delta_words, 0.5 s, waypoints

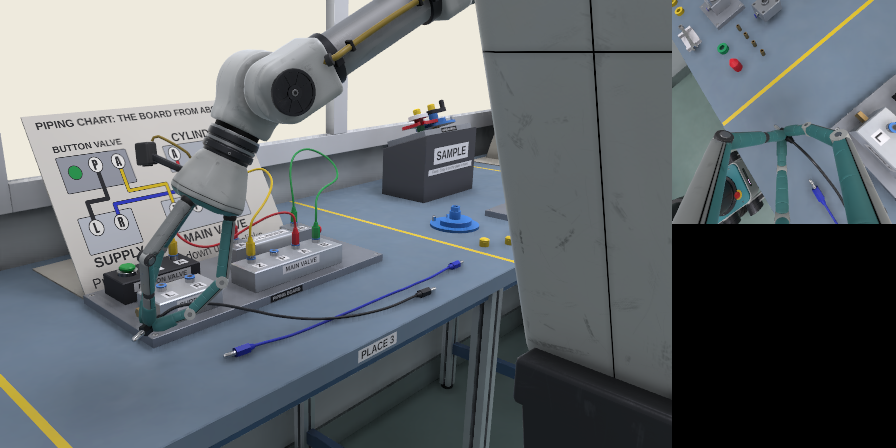R -208 310 643, -41 88 -23, 34 39 86, 1, tips 0 -4 194, 9 1 197, -9 1 197. Base. Camera 1187, 0 29 96, 100 -1 0

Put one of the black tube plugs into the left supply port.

R left 8 up 25 away 44 tipaway 30 ccw 22 tipright 1 open 13t500510496i476490489m524490489 B500500500
